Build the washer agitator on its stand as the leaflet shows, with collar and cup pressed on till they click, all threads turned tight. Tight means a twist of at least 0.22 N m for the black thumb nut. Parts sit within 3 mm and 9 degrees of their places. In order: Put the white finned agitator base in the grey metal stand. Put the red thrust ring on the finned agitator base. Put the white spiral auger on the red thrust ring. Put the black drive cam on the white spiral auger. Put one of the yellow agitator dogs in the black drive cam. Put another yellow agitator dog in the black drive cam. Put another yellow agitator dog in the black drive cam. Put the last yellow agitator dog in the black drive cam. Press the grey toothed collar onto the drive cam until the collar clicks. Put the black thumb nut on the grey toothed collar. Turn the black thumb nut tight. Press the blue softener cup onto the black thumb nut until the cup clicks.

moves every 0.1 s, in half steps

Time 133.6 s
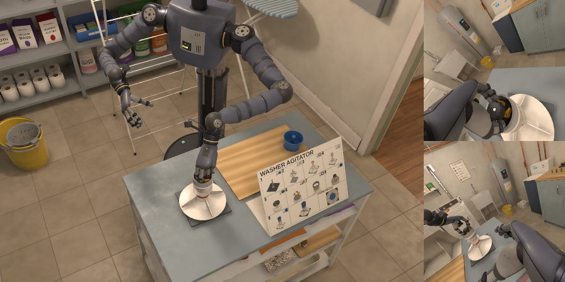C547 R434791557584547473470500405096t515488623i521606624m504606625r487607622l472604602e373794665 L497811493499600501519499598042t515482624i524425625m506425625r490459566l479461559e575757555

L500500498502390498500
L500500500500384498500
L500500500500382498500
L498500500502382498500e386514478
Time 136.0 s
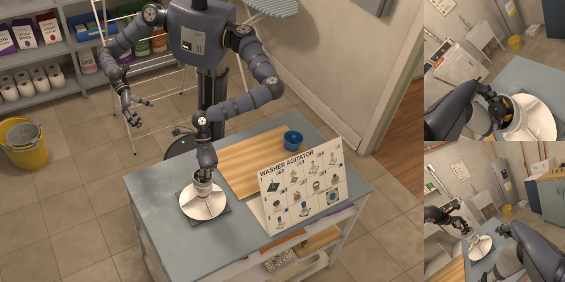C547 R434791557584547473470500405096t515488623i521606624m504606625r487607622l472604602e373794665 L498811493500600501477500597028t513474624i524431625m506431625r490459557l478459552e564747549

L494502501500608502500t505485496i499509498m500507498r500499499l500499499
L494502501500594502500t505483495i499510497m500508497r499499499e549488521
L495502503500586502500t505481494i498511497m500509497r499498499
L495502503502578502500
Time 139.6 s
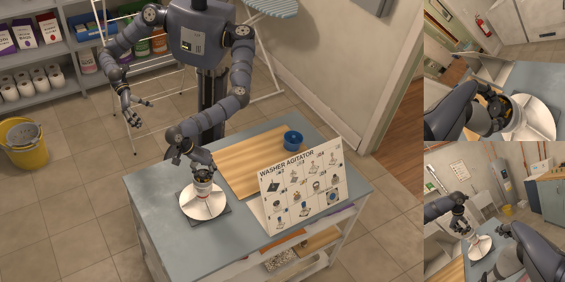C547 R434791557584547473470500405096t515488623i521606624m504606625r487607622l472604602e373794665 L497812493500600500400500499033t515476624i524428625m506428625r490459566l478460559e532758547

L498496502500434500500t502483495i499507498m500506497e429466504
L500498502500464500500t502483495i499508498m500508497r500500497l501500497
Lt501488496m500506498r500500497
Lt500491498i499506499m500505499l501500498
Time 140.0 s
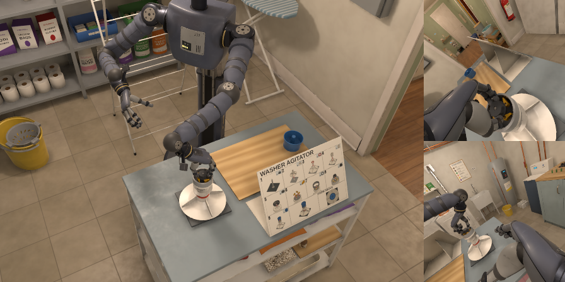C547 R434791557584547473470500405096t515488623i521606624m504606625r487607622l472604602e373794665 L497811493500600500403500476029t515473623i524429625m506429624r490459562l479460556e521754548

Lt501488497i499507499r500500497l500500498
L500498502500504500500t500492498i499505499m500503499l500500498
L500498502500524500500t500488498i499508499m500506499r500499497l500500498
L500498502500550500500r500499497l500499498
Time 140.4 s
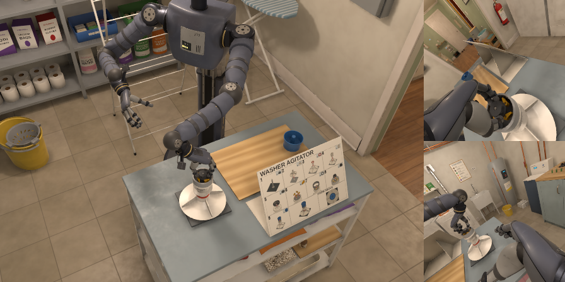C547 R434791557584547473470500405096t515488623i521606624m504606625r487607622l472604602e373794665 L497811493500600500401501489029t516474624i524429625m506430625r490459559l479460554e524754547

L500498502500578502500l500499498e584486490
L500500500500600502500t500488497r500499498l500499498
L500500500500612502500t500487497i499509498m500507498
L500500500500614500500t501484496i499509498m500508498r500499499l500499499e603480506
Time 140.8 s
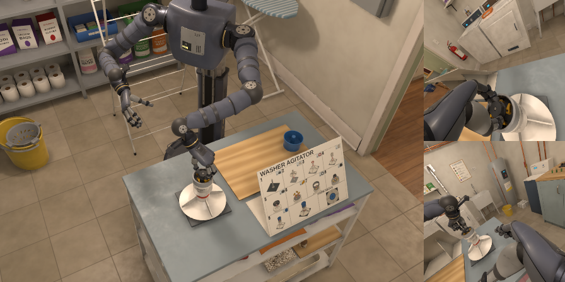C547 R434791557584547473470500405096t515488623i521606624m504606625r487607622l472604602e373794665 L497811493500600500414500551029t515474624i524430625m506430625r490458557l478459551e544751546

L498500500500616500500t501482495i499510498m500509497r500499499
L498500500500616502500t502481494e602484521
L498500500500616502500t502484495i499508498m500508497
L498500500500616502500t502488496i499506498m500506498e590490531
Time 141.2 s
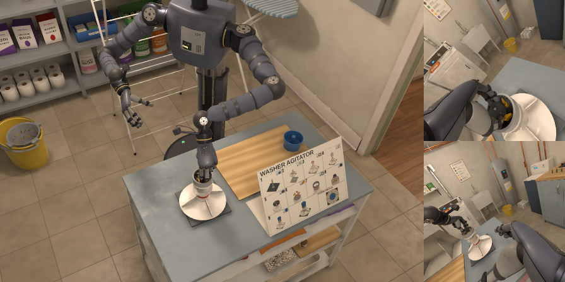C547 R434791557584547473470500405096t515488623i521606624m504606625r487607622l472604602e373794665 L497811493501600501494499600028t515474624i524431625m506431625r490457556l478458551e566747550

L496500501500604502500t502486496i499507498
L496500501500590502500e545486520
L496500501500584502500t501487497i499506499
L496500501500576502500t502486497
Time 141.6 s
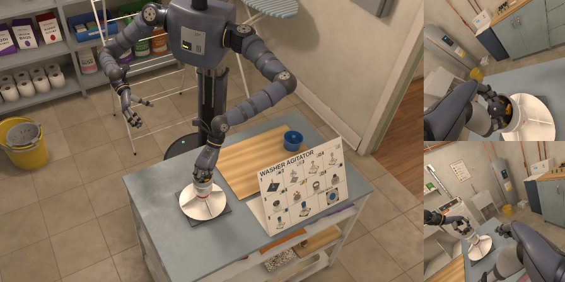C547 R434791557584547473470500405096t515488623i521606624m504606625r487607622l472604602e373794665 L497811493500600501557499582029t514474624i524431625m506431625r490457556l478458551e577745554

L496500501500570502500t502484496i499507499m500507498
L496500501500568502500t503481495i499508498m500508498
L496500501500568500500t503480494i499508498
L494500501500570500500i499508498e478538492
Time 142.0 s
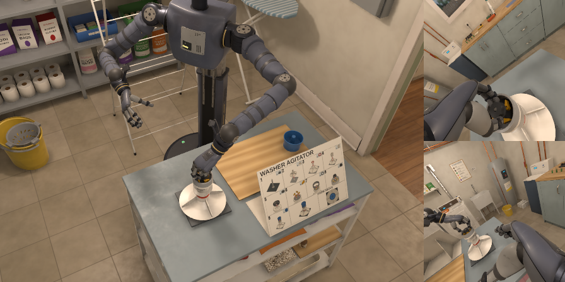C547 R434791557584547473470500405096t515488623i521606624m504606625r487607622l472604602e373794665 L497811493501600500590499544028t515475624i524432625m506432625r490457556l478458551e577747555

L495500503500572500500e470552492
L494500501500578500500e448562486
L496500501500594500500e416552476
L496500503502600500500t500486497i499505499m500504499
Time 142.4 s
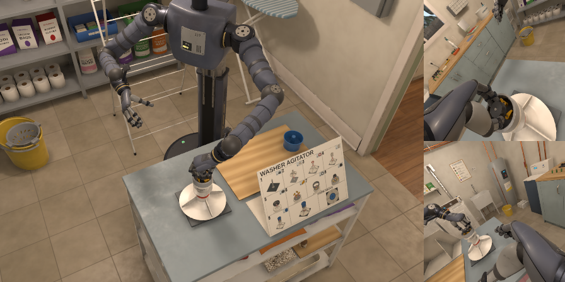C547 R434791557584547473470500405096t515488623i521606624m504606625r487607622l472604602e373794665 L497811492500600499598500483028t516475624i524432625m506432625r490457556l478458551e566759551

L495500505502586500500t499497500i500501500m500501500
L495500505502554500500t499501500i500499500m500499500
L497500505502502500500t499501500i500497500m500497500
L498502502502456498500t499501499i500496500m500495500
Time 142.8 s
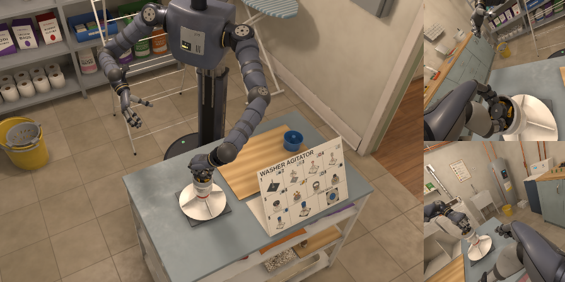C547 R434791557584547473470500405096t515488623i521606624m504606625r487607622l472604602e373794665 L497811493499600500592500462035t516480625i524430625m506430625r490457556l478458551e553759548

L502502502502422498500t499502499i500495500m500494500r500500501l500500501
L502502502502404498500r500500503l500502504e602496533
L501500504500406500500t500502500r500501504l500501503
L501498504500416500500i500499500m501499500r500502507l501502505
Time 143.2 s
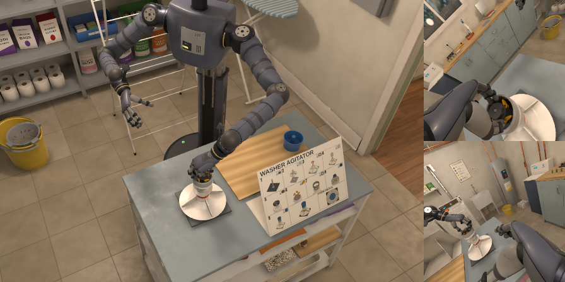C547 R434791557584547473470500405096t515488623i521606624m504606625r487607622l472604602e373794665 L497811493501600501597499526041t515482624i524426625m506425625r490458559l478460554e572759554

L500500502500422500500r500501504l501500503
L500500500498424500500i500499500r500499503l500500503
L500500500500424500500r500500502l500500502
L500498500500424500500
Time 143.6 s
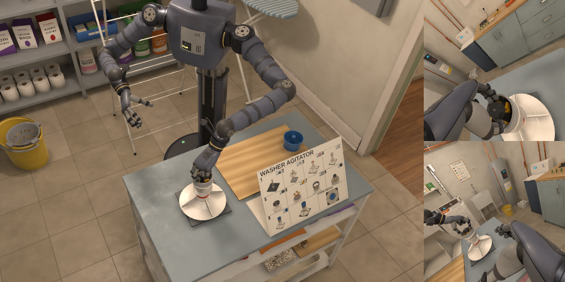C547 R434791557584547473470500405096t515488623i521606624m504606625r487607622l472604602e373794665 L497811493501600501567499574043t515482624i524425625m507425625r490459564l478460558e578756556

L498500500500418500500
L498500500500412500500r500501501l501500501
L498500498500406500500r500501502
L500500498500396498500
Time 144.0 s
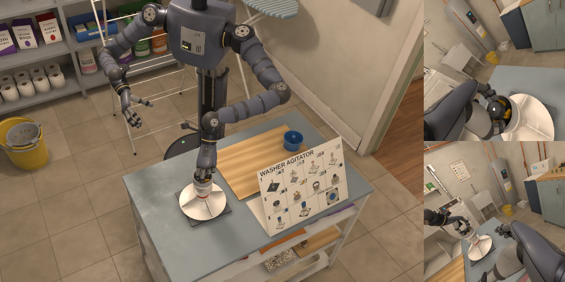C547 R434791557584547473470500405096t515488623i521606624m504606625r487607622l472604602e373794665 L497811493499600501507499600043t515482624i524425625m507425625r490460566l479460559e573758554

L500500500500386498500l500501501
L500500500500382498500
L500502500502382498500e389514475
L500502500504382497500
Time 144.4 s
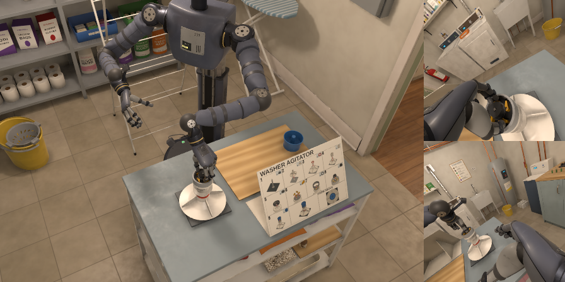C547 R434791557584547473470500405096t515488623i521606624m504606625r487607622l472604602e373794665 L497811493499600500436499577043t515482624i524425625m507425625r490460566l479461560e554762549

L500500502502382498500t500494500i500506500m500506500
L499504506504382497500t500498500i500501500m500501500e386474492
L499504506504392497500t501492499i499503499m500503499r500499498l500499499e395444492
L498496502502414498500t501486497i499506499m499506498r500500497l501500497e410448499
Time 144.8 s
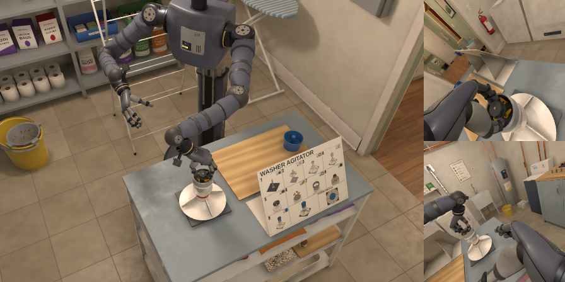C547 R434791557584547473470500405096t515488623i521606624m504606625r487607622l472604602e373794665 L497812493500600500400500495034t515476624i523428625m507428625r490460565l479461559e530757547

L500494500500442500500t502480495i499510498m499510497r500500497l501500497
L500496500500472500500r500500497l501500497
Lt502484496i499511498m500509498r500500497l501500497
Lr500500497
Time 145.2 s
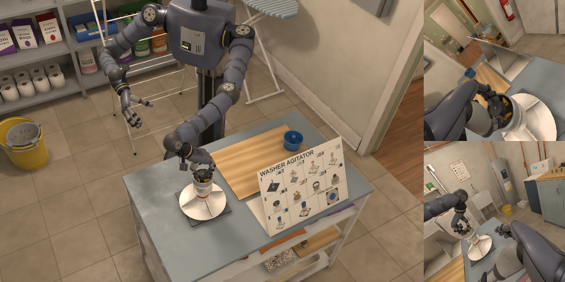C547 R434791557584547473470500405096t515488623i521606624m504606625r487607622l472604602e373794665 L497812493500600501403500476028t515473623i524429625m506431624r491460562l479461556e521754548

Lt503483496i499511498m500509498r500500497l500500498
L500498500500510500500t503482495r499500497l500500498
L500500500500532500500e540492494
L500500500500558500500t502481495i498512497m500510497r500499498l500499498
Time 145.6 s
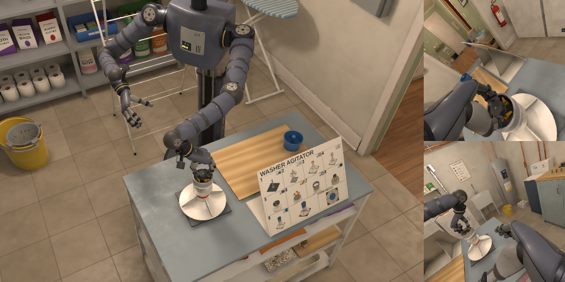C547 R434791557584547473470500405096t515488623i521606624m504606625r487607622l472604602e373794665 L497811493500600501401501487028t515473623i524430625m506431625r490460559l479461553e525754547

L502500500500586502500
L502500498500604502500
L500500498500612502500r499499499l500499499e606476501
L498500498500616502500
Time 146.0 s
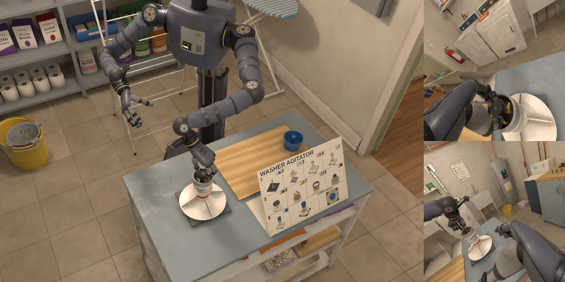C547 R434791557584547473470500405096t515488623i521606624m504606625r487607622l472604602e373794665 L497811493500600501423500564027t515473624i524430625m505431625r490459557l479459552e545750546

L498500498500618502500
L498500498500618502500r500498499l500499499e605484524
L496502499500616502500
L494502501500612502500
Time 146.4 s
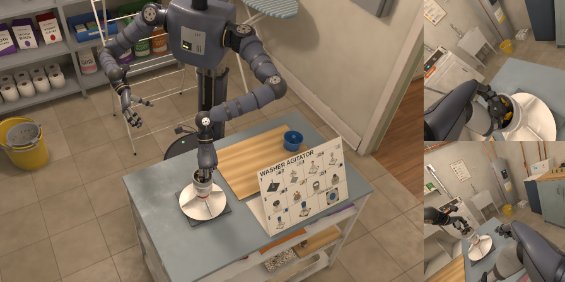C547 R435791557584547473470500405096t515488623i521606624m504606625r487607622l472604602e373794665 L498811493501600501489499599028t514474624i523430625m505432625r490457556l478458551e567747550

L494500501498600502500e560488525
L494500501500590502500
L494502501500582502500
L495500503500574502500
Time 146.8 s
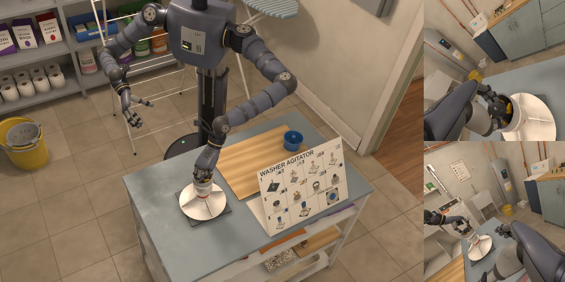C547 R434791557584547473470500405096t515488623i521606624m504606625r487607622l472604602e373794665 L498811493501600500561499579027t514474624i523431625m505432625r490457556l478458551e577745555

L493500504500568502500t505480494
L493500504500566502500
L493500504502568502500
L493500504502570502500e476542492
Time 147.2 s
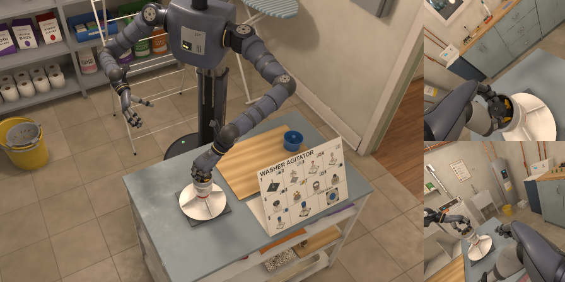C547 R434791557584547473470500405096t515488623i521606624m504606625r487607622l472604602e373794665 L498811492501600500592499540027t515474624i523431625m505432625r490457556l478458551e576748555

L493500504502572502500e461556487
L493500504502582502500e437560482
L495500505502598500500e405546472
L495502507502596502500t501490498i499505499m500504499
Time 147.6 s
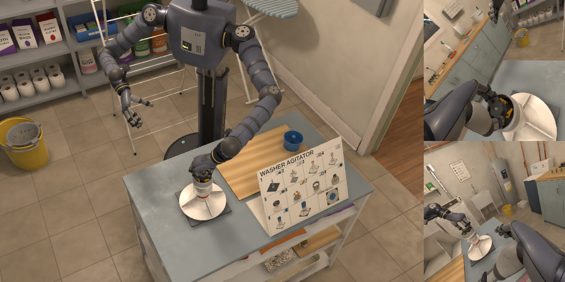C547 R434791557584547473470500405096t515488623i521606624m504606625r487607622l472604602e373794665 L497812492500600499597500477027t517475624i523431625m506433625r490457556l478458551e564759551

L495502507504580501500t499500500i500501500m499500500
L495500507504540499500t499501500i500499500m500498500
L497500507502488498500t499502500i500497500m500496500
L501502504502442498500t499502499i500495500m500495500
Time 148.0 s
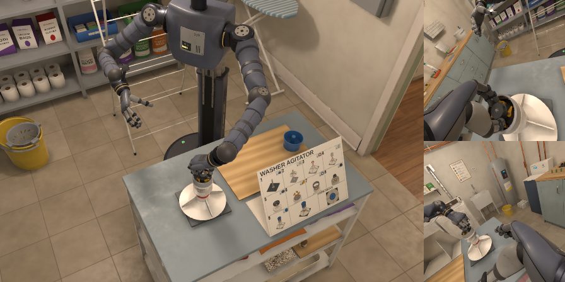C547 R434791557584547473470500405096t515488623i521606624m504606625r487607622l472604602e373794665 L497811492501600499593499464035t515479625i523429625m505430625r490457556l478458551e553759548

L503502504502412500500t500503499i500495500m500494500r500501502l500501501e604506530
L501500504502402502500t501503500m501495500r500503503l501502505
L499500506500410502500r500502506l500501504
L497500505500418502500r500501504l501502504
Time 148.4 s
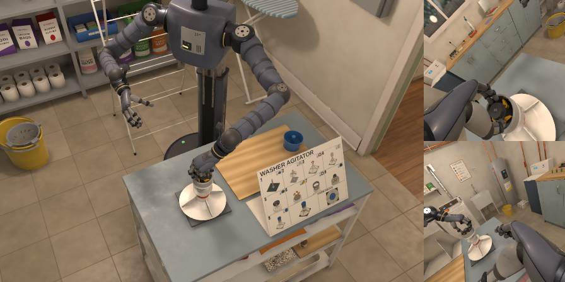C547 R434791557584547473470500405096t515488623i521606624m504606625r487607622l472604602e373794665 L497811493501600500595499530043t515483624i523425625m506425625r490460561l478460555e573759554

L498502500500422500500t500499500l500501504
L500500500500424500500r500500502l501501504
L500500500500424502500r500500502
L500500500500422502500r500500502
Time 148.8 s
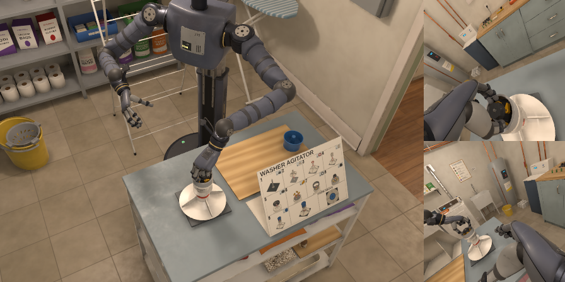C547 R434791557584547473470500405096t515488623i521606624m504606625r487607622l472604602e373794665 L497812493500600500569500572042t515482624i523425625m506425625r490460563l479461559e578757557

L500500500500416500500r500500502l500500501
L498500500500412498500r500500502
L498500498500402498500r500500502
L500500498502392500500e427512470
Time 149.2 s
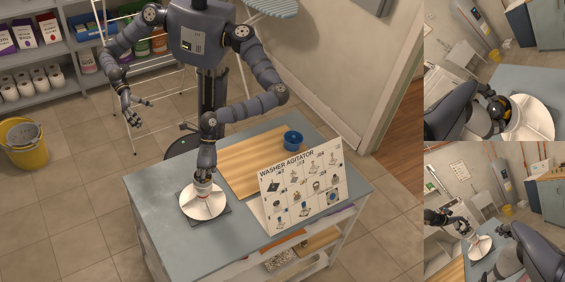C547 R434791557584547473470500405096t515488623i521606624m504606625r487607622l472604602e373794665 L497812493499600500500500600042t515482624i523425625m506425625r490460566l479461560e572759554

L500500498502384500500
L500498498500382498500
L498500502501382496500e387510477
L500502502504382497500
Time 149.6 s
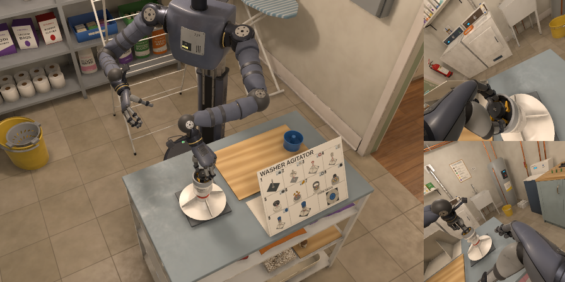C547 R434791557584547473470500405096t515488623i521606624m504606625r487607622l472604602e373794665 L497811492499600500424499565042t516482624i523425625m506425625r490460566l479461560e552762549

L500500502502382498500t499491500i500509500m500509500e384500490
L499504504504384497500t500497500i500501500m500501500e386464492
L499500504502398498500t500490498i500504499m500504499r500500498l500499498e401444495
L498496502502422498500t500499500i500502500m500501500r499500500l501500500e417458504
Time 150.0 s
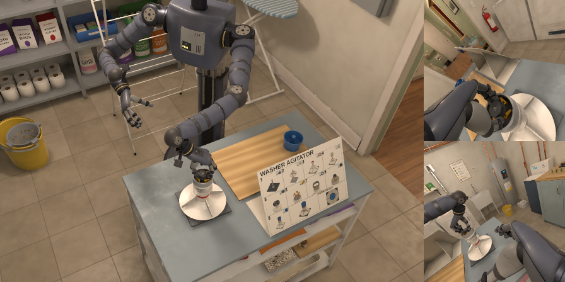C547 R434791557584547473470500405096t515488623i521606624m504606625r487607622l472604602e373794665 L497812493500600500400500498033t515476624i524428625m506428625r490460566l478461559e529756547

L500496502500452500500t501492498i499507499m500506499r500500499l500500499
L500496502500480500500t501487497i499509498m500508498r500500497l501500497
Lt501485496i499510498m500509497l501500497
Lt501484496i499510498m500509497r500500497l501499497
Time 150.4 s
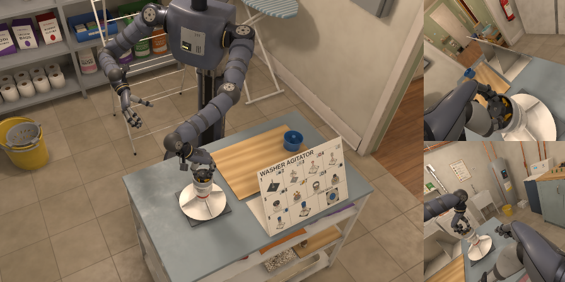C547 R434791557584547473470500405096t515488623i521606624m504606625r487607622l472604602e373794665 L497812493500600500403500476029t515474624i524430625m507430625r490460562l479461556e522754548

Lt501482495r500500497l501500498
Lt501481495i498511498m499510497l500500498
L498498502500506500500t501480495r500500497l500500498
L498500502500526500500l500500498
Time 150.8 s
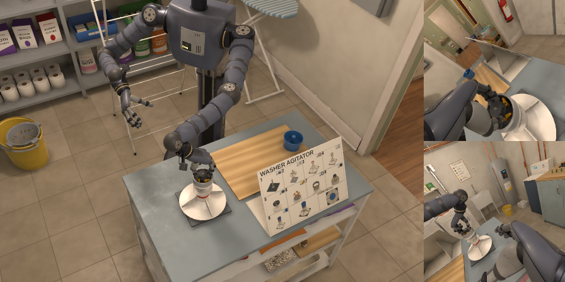C547 R434791557584547473470500405096t515488623i521606624m504606625r487607622l472604602e373794665 L497812493500600500402500480028t516473624i524430626m506430625r490460559l479460554e522754548

L498500502500552500500e558490493
L500500502500582502500t501482495i498513497r500499498l500499498
L500500502500602502500
L500500500500612500500e604478500
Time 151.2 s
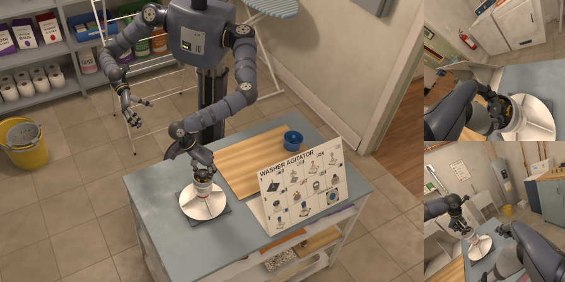C547 R434791557584547473470500405096t515488623i521606624m504606625r487607622l472604602e373794665 L497812493500600500410500543028t516473624i523430626m506430625r490459557l478459551e539752546

L500500500500614500500t500482494r499499499l500499499
L498500500502614500500
L498500500502616502500e600484521
L498500500500616502500i499512497r500498499
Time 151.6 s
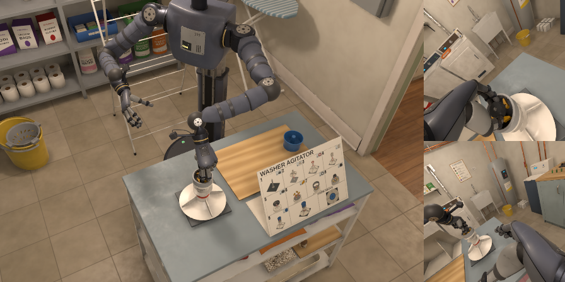C547 R434791557584547473470500405096t515488623i521606624m504606625r487607622l472604602e373794665 L497812493500600501474499597028t515474624i523430626m506430625r490458556l478459551e561748548

L498500502500614502500
L496500503500604502500e564492526
L496500501500590502500e542484518
L496500501500582502500
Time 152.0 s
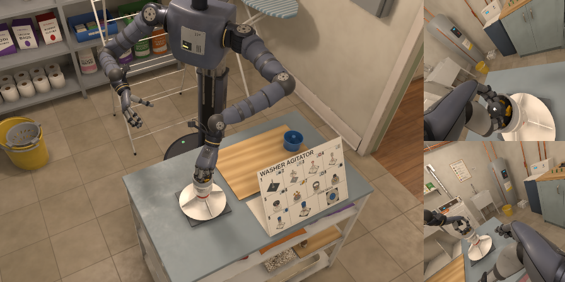C547 R434791557584547473470500405096t515488623i521606624m504606625r487607622l472604602e373794665 L497812493501600501546499589028t514474624i524431626m505431625r490457556l478459551e575745554

L496500503500576502500
L496500501500570502500
L496500501500566502500
L496500501500568502500
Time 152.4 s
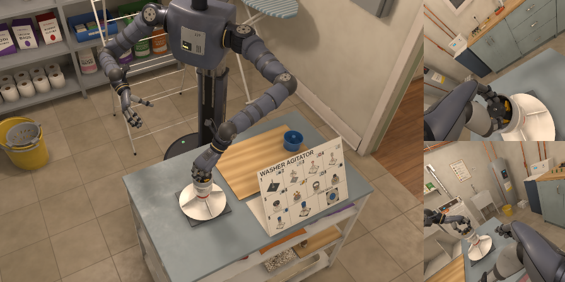C547 R434791557584547473470500405096t515488623i521606624m504606625r487607622l472604602e373794665 L497812493500600501584499554028t514475624i524432625m505431625r490457556l478459551e577747555

L496500501500570500500e478538492
L496500501500572500500e468554492
L496498501500580500500t502479494i499508497e446560486
L498500500500594500500e413550474
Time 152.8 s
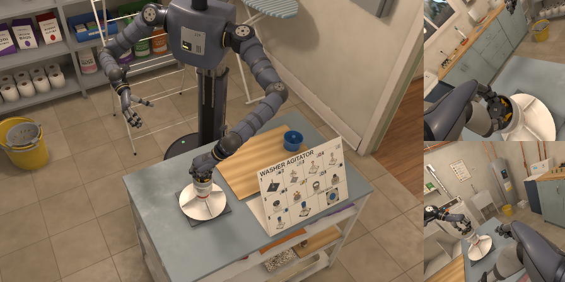C547 R434791557584547473470500405096t515488623i521606624m504606625r487607622l472604602e373794665 L497812493500600500600500500028t515475624i524432625m506432625r490457556l478459551e570757553

L496500503500598500500t501487497i499505499m500504499
L496500503502584500500t499498500i500501501m500501500
L495500503502550500500t499501500i500499500m500499500
L496500503502498500500t499502500i500498500m500497500
